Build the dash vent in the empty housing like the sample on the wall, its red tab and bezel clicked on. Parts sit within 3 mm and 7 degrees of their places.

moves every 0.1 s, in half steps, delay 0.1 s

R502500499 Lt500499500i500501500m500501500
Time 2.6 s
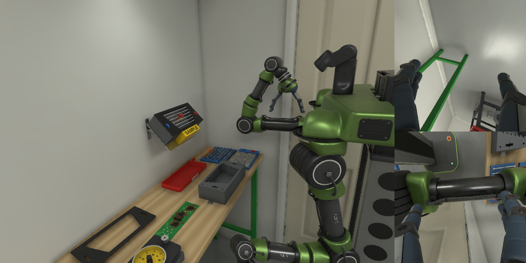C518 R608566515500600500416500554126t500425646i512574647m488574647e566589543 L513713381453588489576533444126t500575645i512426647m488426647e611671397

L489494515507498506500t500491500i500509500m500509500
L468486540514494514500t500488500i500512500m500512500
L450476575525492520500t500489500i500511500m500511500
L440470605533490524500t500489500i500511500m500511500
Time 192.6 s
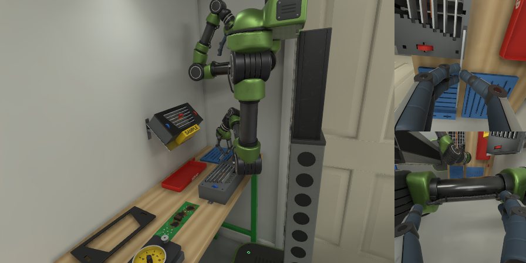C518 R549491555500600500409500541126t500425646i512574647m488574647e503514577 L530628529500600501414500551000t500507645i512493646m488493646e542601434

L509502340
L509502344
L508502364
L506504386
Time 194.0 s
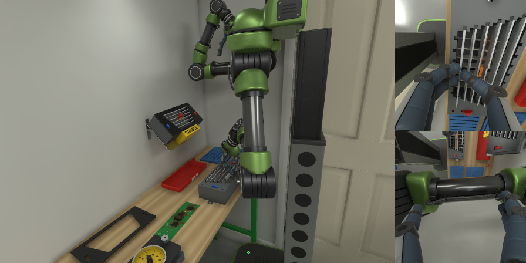C518 R548491555500600500409500541126t500425646i512574647m488574647e503514577 L531631486501600500414500551000t500507645i512493646m488493646e537591393

hold
hold
hold
L504502500501500504500
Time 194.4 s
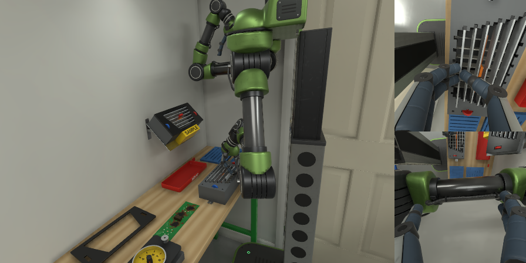C518 R548491555500600500409500541126t500425646i512574647m488574647e503514577 L531631487501600500414500551000t500507645i512493646m488493646e537591393

L506506500505500507500
L506510500505500507500
L504510499t500487494m500513494
L502510499503500501500
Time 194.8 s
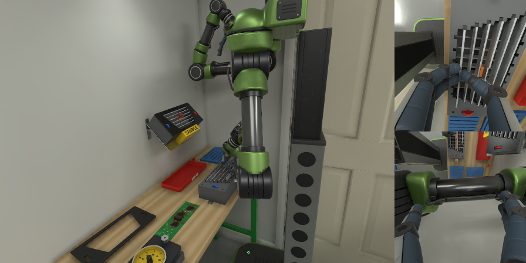C518 R548491555500600500409500541126t500425646i512574647m488574647e503514577 L532632487497600503414497551000t500507645i512493646m488493646e535590392

hold
L502506499502500499500
L504504499502498499500
L501504497
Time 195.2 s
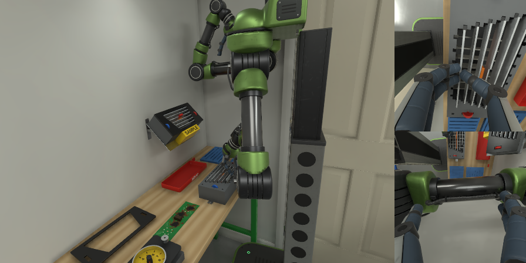C518 R548491555500600500409500541126t500425646i512574647m488574647e503514577 L532634487498600504414496551000t500507645i512493646m488493646e535590391

L500502496
L499502496498500501500
L501502497496502501500
L502502499
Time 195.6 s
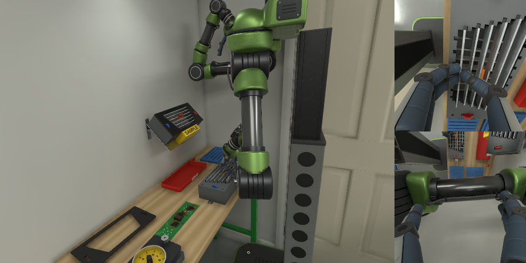C518 R548491555500600500409500541126t500425646i512574647m488574647e503514577 L531634486498600503414496551000t500507645i512493646m488493646e535590391

L504502500497502503500
L503502501
hold
L503500501
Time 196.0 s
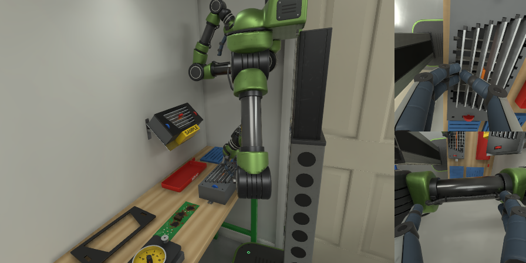C518 R548491555500600500409500541126t500425646i512574647m488574647e503514577 L532635486496600502414496552000t500507645i512493646m488493646e534590392

L503500501
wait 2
Lt500490495i500509496m500510495
Lt500497499i500503499m500503499
L504498499t500501500i500499500m500499500
Lt500502500i500498500m500498500
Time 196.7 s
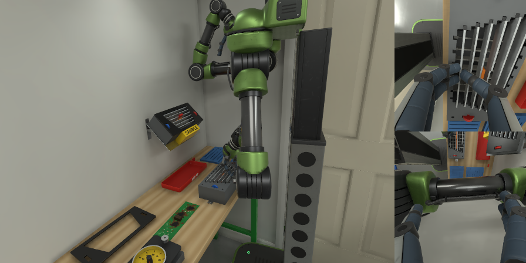C518 R548491555500600500409500541126t500425646i512574647m488574647e503514577 L532635487496600502414496552000t500509645i512492646m488492647e534590392

Lt500503500i500497500m500497500
hold
hold
Lt500501500m500498500
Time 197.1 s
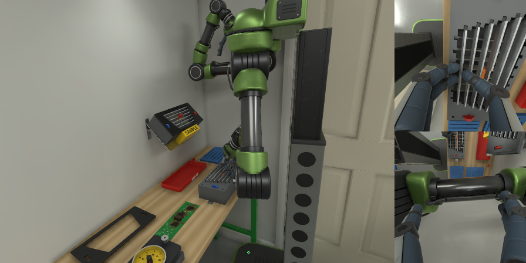C518 R548491555500600500409500541126t500425646i512574647m488574647e503514577 L532635486496600502414496552005t500511645i512489646m488489647e534590392

Lt500501500i500499500
Lt500502500
L504498499
hold
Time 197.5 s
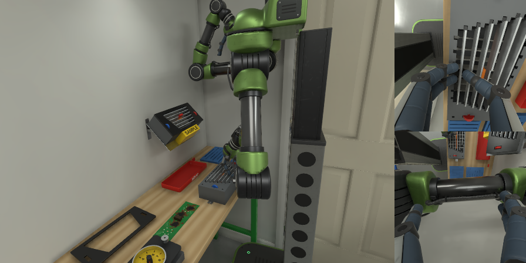C518 R548491555500600500409500541126t500425646i512574647m488574647e503514577 L532635486496600502414496552008t500513645i512488646m488488647e534590392

L506496498
hold
hold
hold
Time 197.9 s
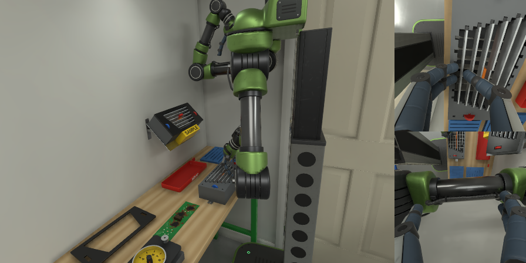C518 R548491555500600500409500541126t500425646i512574647m488574647e503514577 L532634486496600502414496552008t500513645i512488646m488488647e533590392

L495484510501498502500t500503500i500496500m500497500
L486470525504494505500
L465464554510490509500m500497500
L447472578514484514500
L431480599515482518500
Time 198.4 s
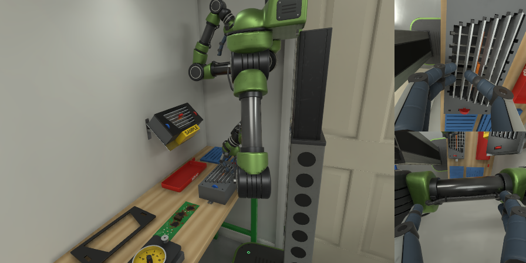C518 R548491555500600500409500541126t500425646i512574647m488574647e503514577 L529630492493600505413492548014t500516645i512485646m488485647e537593399

L423488611514482520500
L422498616510486522500
L423510618506490521500
L433524620501496519500
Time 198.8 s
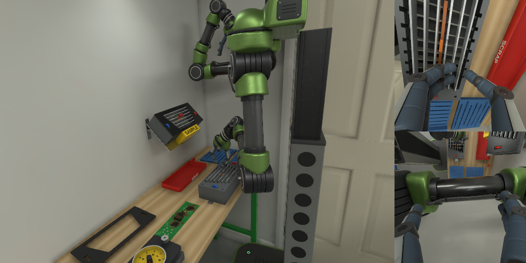C518 R548491555500600500409500541126t500425646i512574647m488574647e503514576 L516628511482598511410479538015t500516645i512484646m488485647e542599417

L440536622498500516500
L448544625494502513500
L450546626489504511500
L451540628485510512500
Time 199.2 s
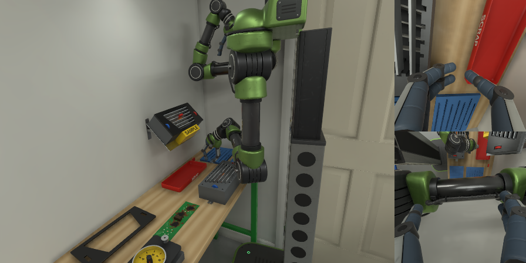C518 R548491555500600500409500541126t500425646i512574647m488574647e502514576 L505634532473596508412472538015t500516645i512484646m488485647e542600439

L449532629482514514500
L439524624482518514500
L428518618483516511500
L418518609488512502500
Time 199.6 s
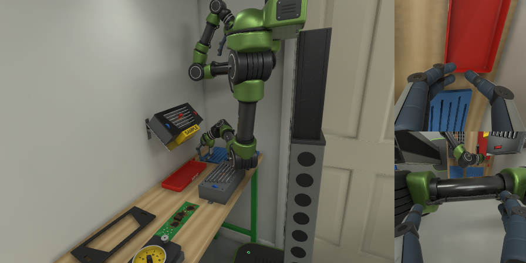C518 R548491555500600500409500541126t500425646i512574647m488574647e502514576 L495640554466594500417470548015t500516645i512484646m488485647e538596462

L420518599493508492500
L445522585497506482500
L473524568499504475500
L495518543501502480500
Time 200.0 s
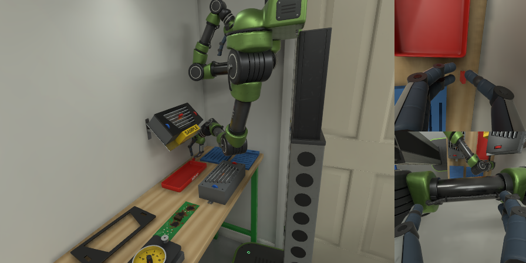C518 R548491555500600500409500541126t500425646i512574647m488574647e502514576 L483643571471596497418477553015t500516645i512484646m488485647e532588480

hold
hold
hold
hold
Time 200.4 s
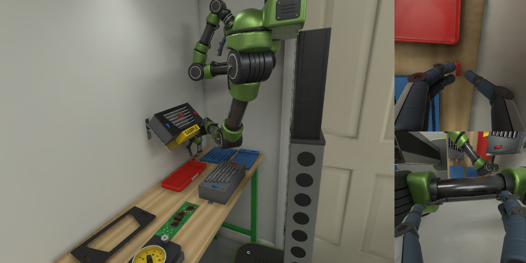C518 R549491555500600500409500541126t500425646i512574647m488574647e502514576 L483645575478597497417483553015t500516645i512484646m488485647e531586483

hold
hold
hold
hold
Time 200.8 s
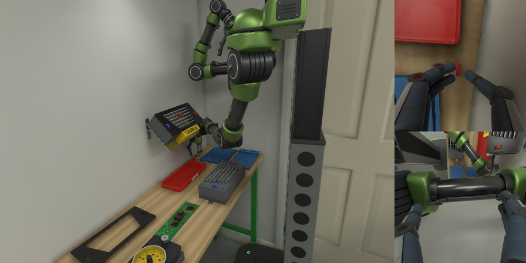C518 R548491555500600500409500541126t500425646i512574647m488574647e503514577 L483645575478597497417483553015t500516645i512484646m488485647e530586483

hold
L500508496
L499520496
L499528496
L499528498
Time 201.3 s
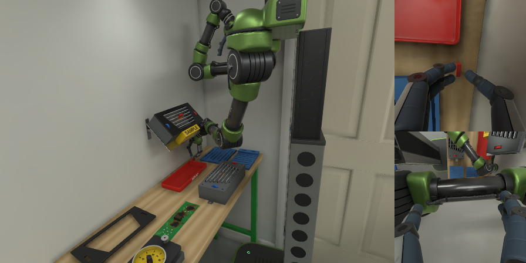C518 R549491555500600500409500541126t500425646i512574647m488574647e502514576 L483647575478597497417482553015t500516645i512484646m488485647e530586483

L501518497
L501510497
hold
Lt500497500i500504500m500504500
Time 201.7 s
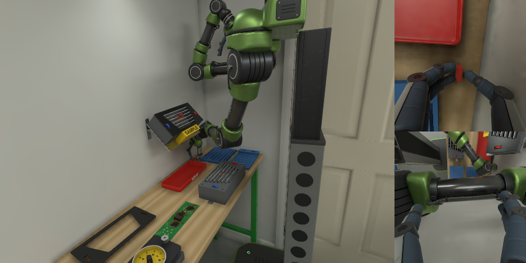C518 R549491555500600500409500541126t500425646i512574647m488574647e502514576 L483651575478597497417483553015t500516645i512484646m488485647e530586484

Lt500496500m500505500
Lt500496500i500505500m500505500
Lt500496500i500505500m500505500
Lt500501500i500505500m500506500
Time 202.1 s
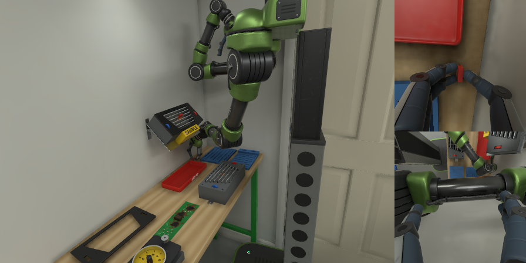C518 R549491555500600500409500541126t500425646i512574647m488574647e502514576 L483651575478597497417482553008t500513645i512488647m488488647e530586484

Lt500498499i500501499m500502499
L501498497t500494497i500503498m500504497
Lt500489495i500505497m500505496
Lt500490496m500506497
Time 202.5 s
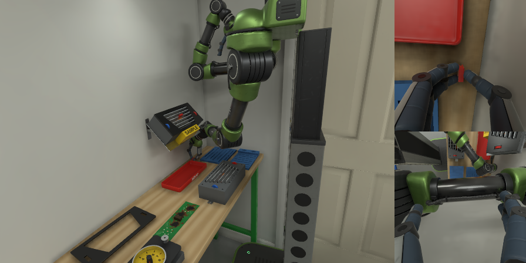C518 R549491555500600500409500541126t500425646i512574647m488574647e502514576 L483651575478597497417483553006t500512645i512489646m488490646e530586484

Lt500492497i500506497
Li500507497
Lm500507497
hold
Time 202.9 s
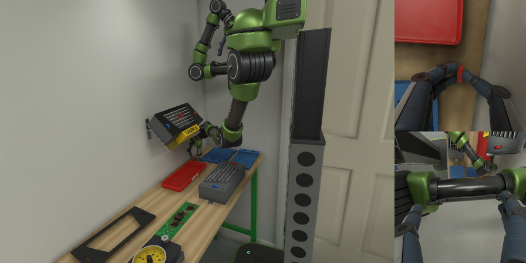C518 R549491555500600500409500541126t500425646i512574647m488574647e502514576 L483651575478597497417482553005t500511644i512489646m488490646e530586484

hold
L498480488501500502500
L500462477500498506500
L514450452501494513500
L537450430498492518500
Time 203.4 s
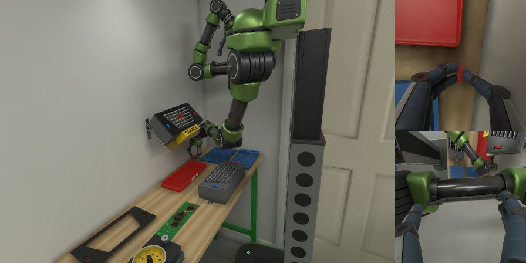C518 R548491555500600500409500541126t500425646i512574647m488574647e502514576 L482647573476597497417481553005t500511644i512489646m488490646e531588480

L568454420499490513500
L593456424498492507500
L609458428500492500500
L612458429501494497500
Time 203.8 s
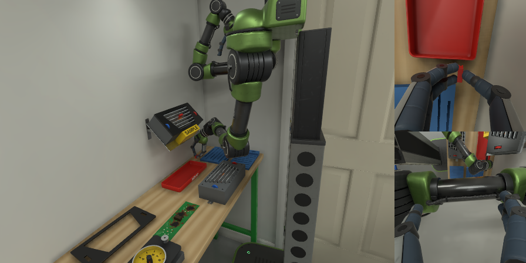C518 R549491555500600500409500541126t500425646i512574647m488574647e503514577 L493639560469595496416475549005t500511644i512489646m488490646e538595467

L614458428503494497500
L613458426504496494500
L612462425503498492500
L610464419503500490500
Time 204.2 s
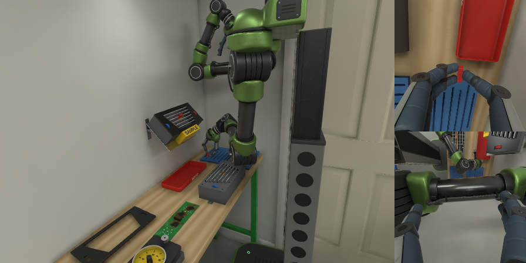C518 R549491555500600500409500541126t500425646i512574647m488574647e503514577 L512632548471596497414476546005t500511644i512489646m488490646e543598455

L606472414500502489500
L601478407498504490500
L594486399496504489500
L590492395494506490500
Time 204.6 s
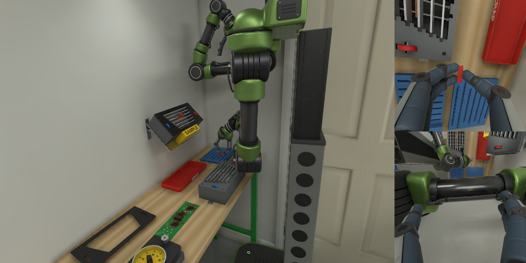C518 R549491555500600500409500541126t500425646i512574647m488574647e503514577 L530628534477597499414480547005t500511644i512489646m488490646e544600443

L583496393491508488500
L576500396490510491500
L556510418493508492500
L540520442493506494500
